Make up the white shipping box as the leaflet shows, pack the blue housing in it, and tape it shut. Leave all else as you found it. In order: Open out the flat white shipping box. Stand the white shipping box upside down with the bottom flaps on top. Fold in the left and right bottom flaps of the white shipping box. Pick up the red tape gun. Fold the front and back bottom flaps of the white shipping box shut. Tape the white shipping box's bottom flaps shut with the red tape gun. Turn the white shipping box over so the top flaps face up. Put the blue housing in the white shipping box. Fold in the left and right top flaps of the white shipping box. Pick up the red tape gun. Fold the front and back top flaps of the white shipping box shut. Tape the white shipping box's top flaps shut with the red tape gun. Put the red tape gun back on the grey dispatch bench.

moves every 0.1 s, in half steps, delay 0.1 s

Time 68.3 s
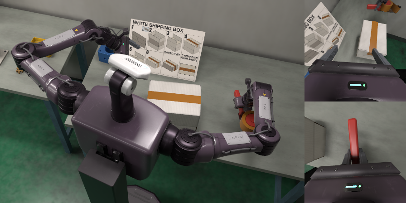C557 R625870483494594532599500517022e615780391 L497824520574567504506500400110e385773470

B516452533
B513459528
B510468522
B506479515
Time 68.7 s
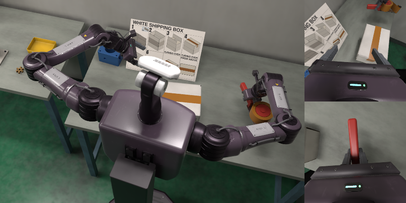C557 R635870494491595532597500526022e633780401 L505825519573567511515500401110e396773459

B503491507
hold
hold
hold
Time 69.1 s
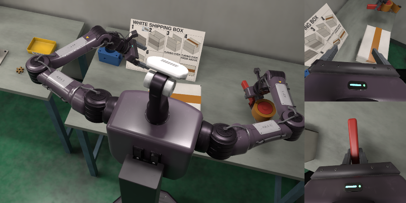C557 R634869496491595532596500527022e635780403 L503824519574567512516500401110e398773457

hold
hold
hold
hold
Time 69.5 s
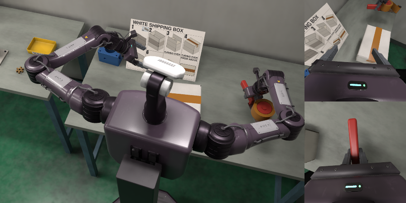C557 R635870496491595531596500527022e635780403 L504825519573567512516500401110e398773458

hold
hold
hold
R497502497e496506507 L498506499e508508506
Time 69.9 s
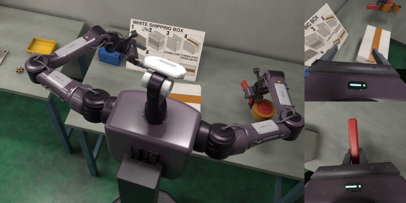C557 R635869496491595532596500527022e635780403 L504824519574567512516500401110e398773458

R500516497e496520507 L500518497e505520507
R500530497e496534507 L500530497e505536507
R500538497e496544507 L498542499e505548507
R498548496e495550509 L497552497e506550505
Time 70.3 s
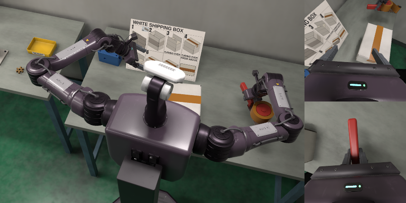C557 R635877496491594532596500527022e635787403 L504832519573567512516500401110e398780458

R498552496e494550510 L498554496e506548505
R498542499e497542510 L500544497e505544507
R497536497e498540509 L498540496e505544507
R497538497e498542509 L497540497e503544505
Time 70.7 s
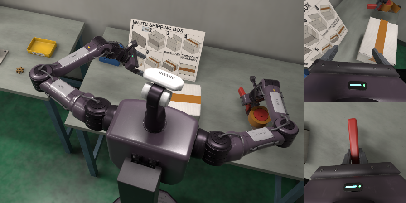C557 R635888496491594532596500527022e635798403 L504843519573567512516500401110e398790458

R498540496e498544509 L497540497e505546507
R500536497e496542507 L498538499e505546507
R500526497e498538506 L500530497e505542507
R500512497e498524506 L500516497e506528505
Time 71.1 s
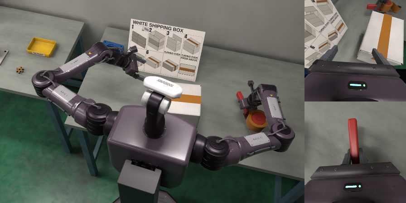C557 R635897496491594532596500527022e635807403 L504852519574567512516500401110e398799458

Re495508509 L497502497
R498496496
hold
hold
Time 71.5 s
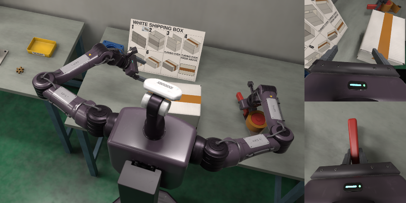C557 R635897496491594532596500527022e635808403 L504852519574567512516500401110e398800458

hold
R494528500
R490556502
R492550501
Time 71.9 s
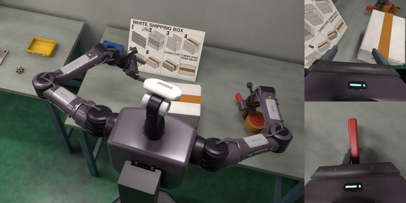C557 R634904497491594531596500527022e634811405 L504852519573567512516500401110e398800458

R497530497
R500520494
R500516494
R498508496
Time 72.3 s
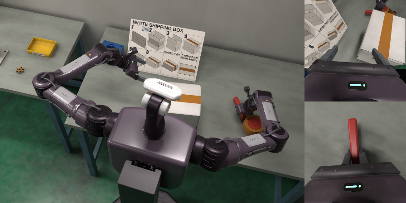C557 R634910497491594532596500527022e633814406 L504852519573567512516500401110e398800458

hold
hold
hold
R497500497500498500540
R497500497500498500540
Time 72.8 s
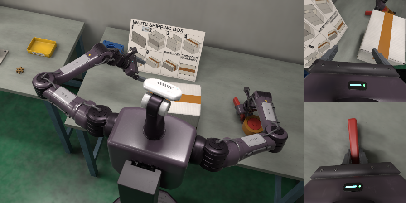C557 R634910497491594532596500527022e633814406 L504852519574567512516500401110e398800458

R500500497500500500540
R500500497498500499540
R500500497498500499535
hold
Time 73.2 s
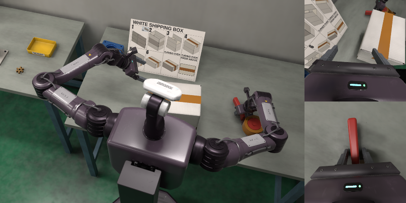C557 R634911497491594532596500528058e632814406 L504852519574567512516500401110e398800458

hold
hold
R500492494500500500508 L498504490500504497500
R503458484 L488528461498520487500
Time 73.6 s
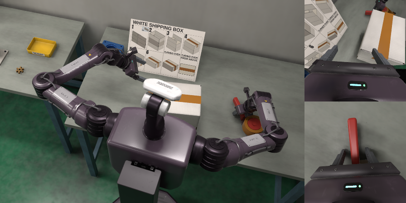C557 R634910496491595531596500528067e633814406 L504852518574566511515500401110e398800457

R505420473500498500516e522462468 L479554429498534477500
R502406467500492500500e521456463 L472564416502532473500
R495414469503480500505e516462469 L471566417502524476500
R487442481507458495500e508476481 L471564426500514484500
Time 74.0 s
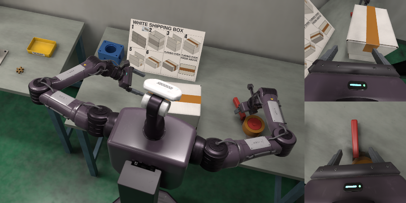C557 R634892490489594532594499535088e638805397 L499866502585552493492500400110e393802450

R481470489510438495504 L477560438
R474482494511430493500 L485542459
R473484495514430493505 L494518479
R470486493516432493500 L497506492
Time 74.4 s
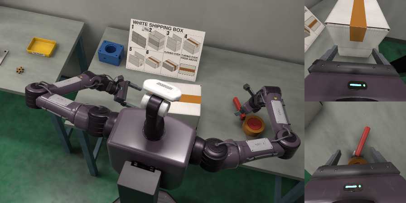C557 R629887489478592532565490576097e638803395 L496875492586550491490500401110e391802446

R468486491519432493504
R468488494522432493500
R467490496522434493504
R467492496524434494500
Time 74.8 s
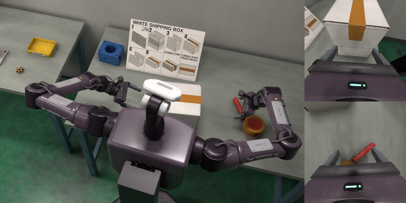C557 R622885488466589531518473595105e639802394 L495876492586550491490500401110e391802446

R466492497526434494505e499490510
R467490496526436494500
R467490496529436493500
R468492494531436495500
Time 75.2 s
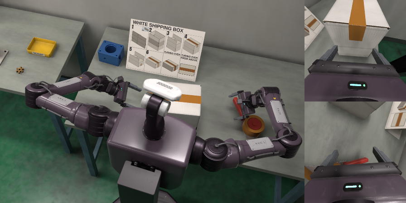C557 R615883487455584530469454583110e639800394 L495876492586550491490500401110e391801446

R468492494534438494500
R467492496535440496500
R468492494535440496500
R468492494538440496500
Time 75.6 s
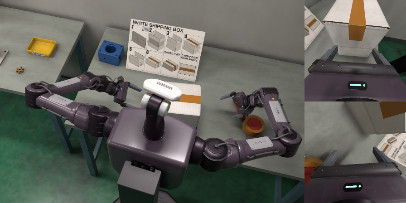C557 R608881486444578527436438546110e638800396 L495876492586550491490500401110e391801446

R467492496539440497500
R467492496541442498500
R468490494544444498500
R467490493544444498500
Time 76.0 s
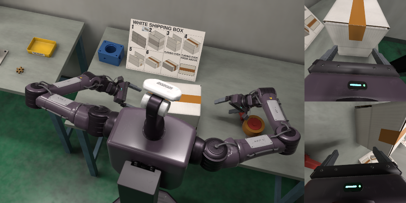C557 R600880485434571523426434492110e638799397 L495876492586550491490500401110e391801446

R467492493545446499500e497488519
R467492496547448500500e497492519
R468490494547448500500e496500520
R468490494550450500500e496496517
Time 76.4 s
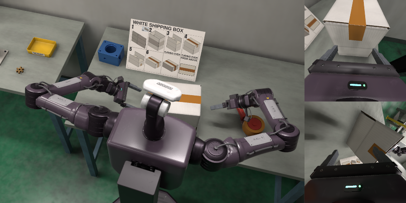C557 R593878484425564518440446441110e637798400 L495875492586550491490500401110e391802446

R468492494553450503500
R468490494553452503500
R471490494551454504500
R471492494550458506500
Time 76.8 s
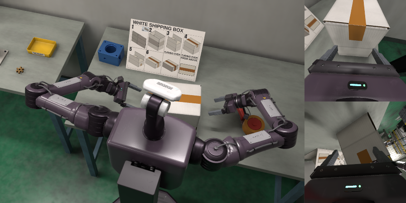C557 R586876484418555512470476408110e636797403 L495876492586550491490500401110e391802446

R474494494546464505500
R481494494531476503500 L500498497
R490494497514488502500
R497498497504496501500
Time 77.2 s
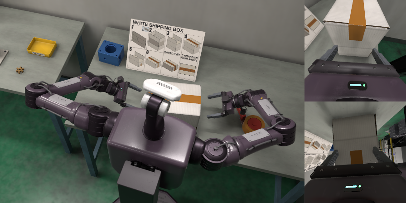C557 R582875483414550509489499401110e636796405 L495875492586550491490500401110e391802446

hold
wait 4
L501498498
hold
hold
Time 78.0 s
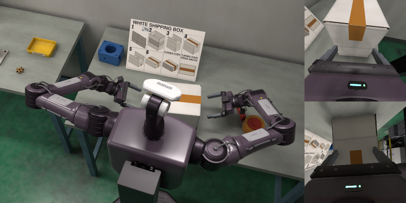C557 R582876483414550509490500401110e636797406 L496875492586550491490500401110e391802446

hold
R477498499 L524500494
R456498502 L543500492
R461498503 L538498493
R476498501 L525498495
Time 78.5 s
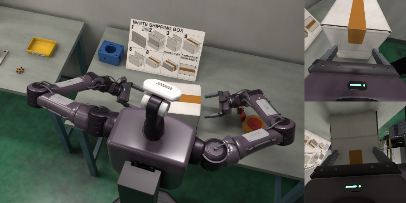C557 R576875483414550509490499401110e635797406 L502876491586550491490500401110e393804449

R480498499 L520498496
R482494500499500502500 L517494496498500499500
R488476498484502510500 L511476496484500494500
R487456497470504519500 L511456496467500490500
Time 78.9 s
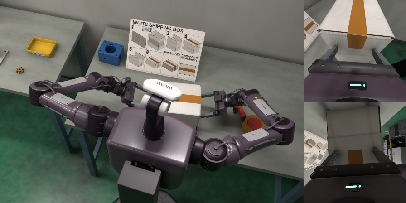C557 R573874484413549508489497401110e635798407 L505875491586549490490497401110e394805450

R487458497462504523500 L510456498459500486500
R487468497462506523500 L511468496458498485500
R488480495462508523500 L511480496458496485500
R488486495462510523500 L511484496458494488500
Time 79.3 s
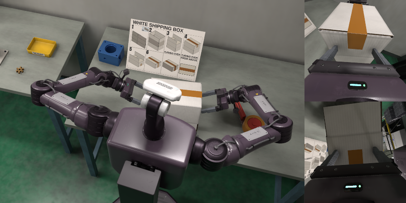C557 R573867483407536499488468406110e634800410 L505867492591535477489468406110e395807453

R487492494462510523500 L512488495458494488500
R488496495462512523500 L512494495459492489500
R488498495463512521500 L511498493458490491500
R487500494462514520500 L510500495458490491500
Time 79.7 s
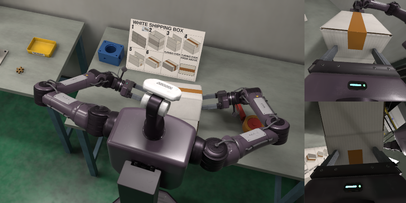C557 R573866483402519499489440421110e633808409 L505866492594519473489440421110e397811453

R485502495462516520500 L510500495458490493500
R488502495462516517500 L512500495458488493500
R488502495462516517500 L512500495459486496500
R488504495462516517500 L512500495459486496500
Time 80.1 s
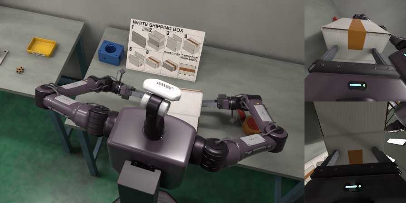C557 R572866482400506507491418443110e633817403 L506867492597506477491418443110e397815451

R487504494461518514500 L511502496459486499500
R488502495460518513500 L510502495459486499500
R488504495460518513500 L510504495459484502500
R488508495461518512500 L508506497461484503500
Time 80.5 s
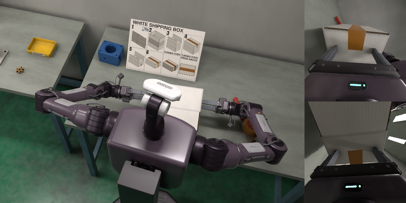C557 R572867482402499519495404471110e632825393 L506868492599499487495404471110e396818448

R488510495463520510500 L508508497459484505500
R490510497461520509500 L508510497461484506500
R490512497459520508500 L507510495459482508500
R490512494459520508500 L508510497461482509500
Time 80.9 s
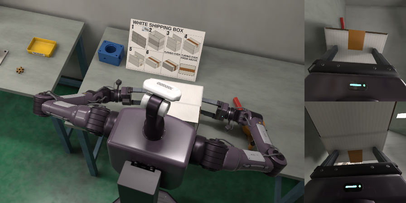C557 R572870481406501534500400501110e632830383 L506870493600500499500400501110e394818445

R490512494461520506500 L508510497461484512500
R488512495459520505500 L507510495461484512500e496484502
R490512497459518502500 L507512495461486512500e496486502
R490512497459518502500 L507510498461486514500
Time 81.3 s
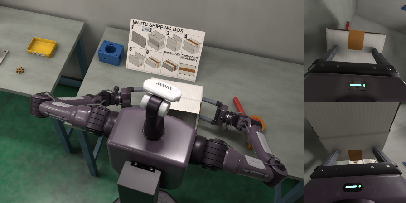C557 R572873480412510547506405532110e631830374 L505874493599510511506405532110e392814443

R490514494459518502500 L507512498462486517500
R490514494457516501500 L508512497462488517500
R488512495459514499500 L507512495463488519500
R488512495459514499500 L507512495463488519500
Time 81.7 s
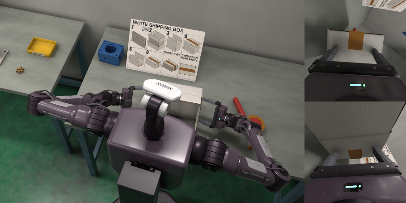C557 R572877479419526553512420559110e632828370 L505877494595527516512420559110e391810443

R488514495457514498500 L507512495465490520500
R490512497457512498500 L508510497463492521500
R491514495459510499500 L508512497463494519500
R490518497457508501500 L510518495462496517500
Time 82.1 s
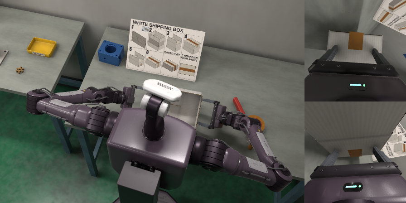C557 R573880479426545549518442580110e633827372 L505880494588546513518442580110e391809444

R488524495459504505500 L508524497461500514500
R488528498461502509500 L510528498461502509500
R488532498461500512500 L510530498459502508500
R487534497460500513500 L508530497459502508500
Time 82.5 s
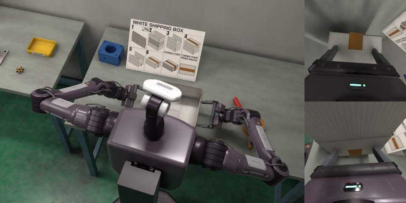C557 R573886478426557536522470593110e631831381 L505887494582557499522470593110e396816450

R488540495461500512500 L510538495461502509500
R488542495464502511500 L510542495464502509500
R487534497478500507500 L510534495476500503500
R491524498 L507522495
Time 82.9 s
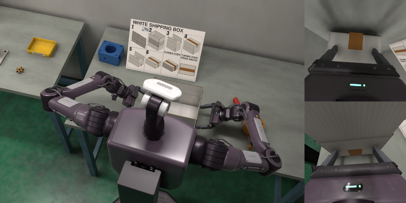C557 R572895478422559521525499597110e628835391 L505895495578560481525499597110e404823456

R501510493 L497510495
R511502491 L486500498
R512500495 L486500501
R505500497
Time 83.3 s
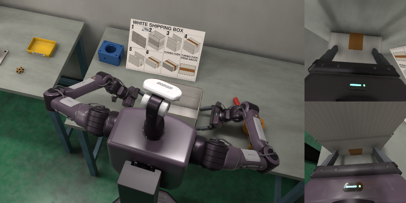C557 R574897477422559520524500597110e628835392 L503897495579559480524500597110e403823456

hold
hold
R507458516503498497500 L456478515
R515416531507496495500 L413460531
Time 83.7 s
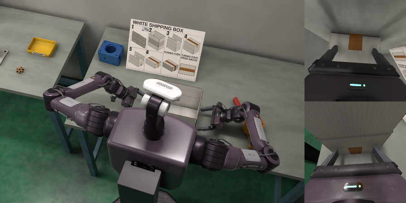C557 R574897477422559519524500597110e628834393 L502897495579559480524500597110e402822455

R517398523505496497500e520456520 L397462547
R516400500500498497500e527444502 L399474554
R514404475496502502500e529446475 L404478557
R511408457495504506500e525456458 L405480559
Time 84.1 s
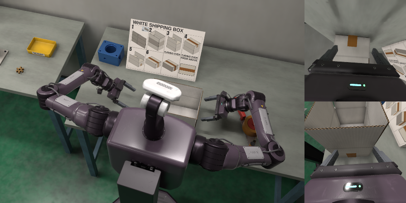C557 R578875481423561520522497597110e634822391 L479890507579559481524500597110e399815455

R511404465496504507500e517464470 L407482557504502501500
R514398483e516452487 L411482555510506501500
R514402493e516446500 L426486547530518502500e526470540
R513414498500498500500e510454503 L444492539551530504500e507464519
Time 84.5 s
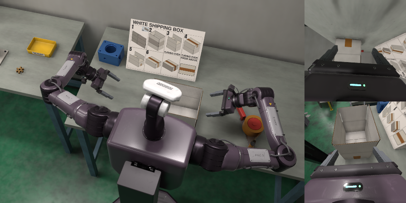C557 R581853475422559520525500597110e638812385 L459886519578560482527494596110e404810463

R508442494e505472507 L450494531560536507500
R504470493e502488507 L454494526562540508500
Re500494506 L453492528560540509500
R501498498 L454492529558542510500
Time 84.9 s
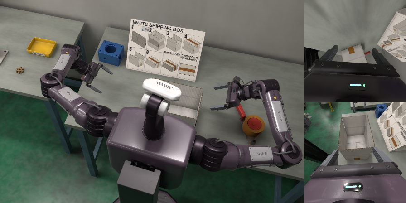C557 R582842475421559519524500597110e639807385 L447885527571570490554456572110e402805462

L454494529556544511500
L454494529555544513500
L454494529552546516500
L453492528551546517500
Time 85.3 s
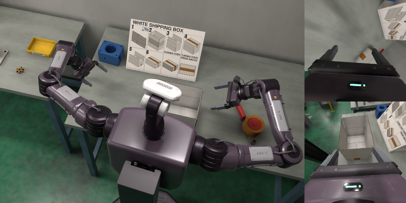C557 R583843475421559519524500597110e639807385 L436884534562579500576441527110e401801462

L454490529550548519500
L454492529548550520500
L454492529546552520500
L453492528543552523500
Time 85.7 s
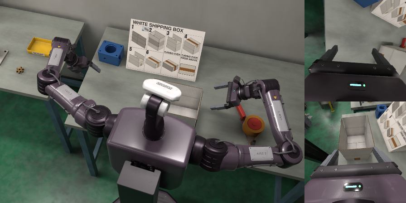C557 R583842475421559519524500597110e639807385 L426883541551586509584453474110e401798462

L454492529542552525500
L453490528540552527500
L455490525536550525500
L462492523530544523500
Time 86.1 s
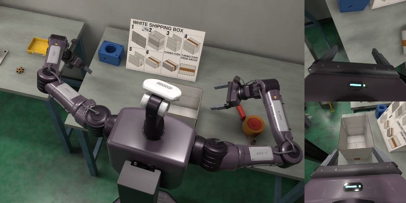C557 R583843475421559519524500597110e639807385 L415881548539590519571483432110e401796462

L474494515520530517500
L488496505509514508500
L497496500505504504500
hold
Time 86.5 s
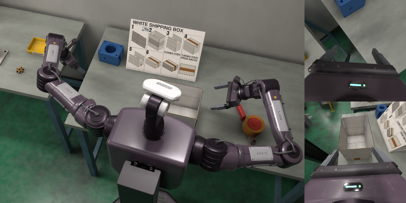C557 R583843475421559519524500597110e639807385 L410880551534591523557500418110e401795462

L501498496500500500500
L503498497
hold
hold
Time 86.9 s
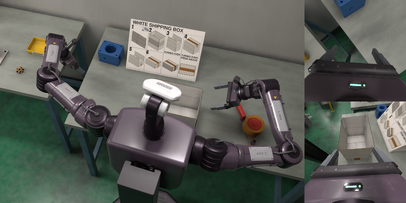C557 R583843475421559519524500597110e639807385 L410880551534591523557500418110e401795462

hold
hold
L502496494
hold
hold
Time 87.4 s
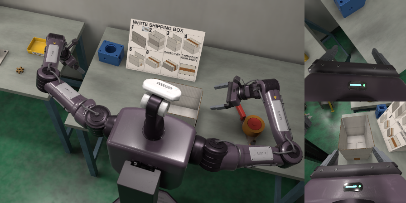C557 R583843475421559519524500597110e639807385 L410880551533591523557500418110e401795462

hold
B499501498
B497506494
B493512489
B490518483
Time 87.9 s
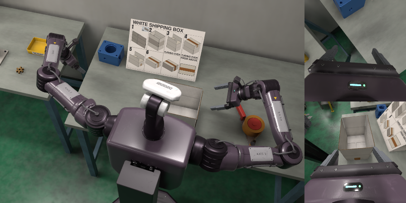C557 R583843474421558520525500597110e636807382 L411880552534591523556500417110e400795463

B487524477
B483531471
B480536465
L498500499 B478541460
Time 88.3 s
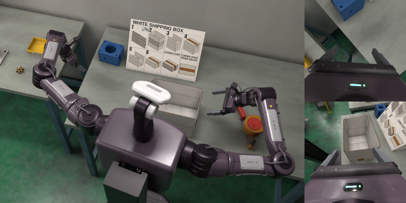C557 R576843465423558526533500594110e621807368 L411880556535591520549500413110e393795469

B477545457
B475549453
B472553449
B471556447
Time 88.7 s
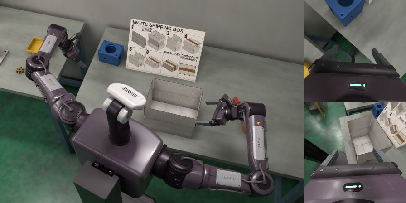C557 R564843451428559537546500589110e594807348 L414880564538591515537500407110e383795482

B470559444
B469560443
B468562441
B468562441
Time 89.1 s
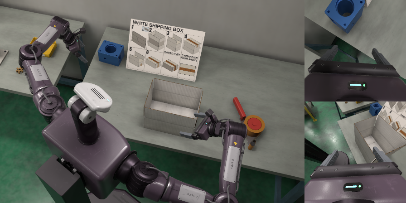C557 R546842436435559549561500580110e557807329 L417880574540591508520500402110e373795498

B468562441
B469561442
B470560443
B471558445
